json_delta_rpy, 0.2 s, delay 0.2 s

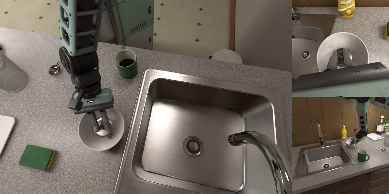R 729 -383 237, 61 -26 -75, -39 -92 0, 19. Camera 897 -307 753, -32 18 -93, 55 84 -3

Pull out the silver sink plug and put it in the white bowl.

{"arm": {"position": {"x": -0.5, "y": 0.7, "z": -5.2}, "grip": 0.38}}
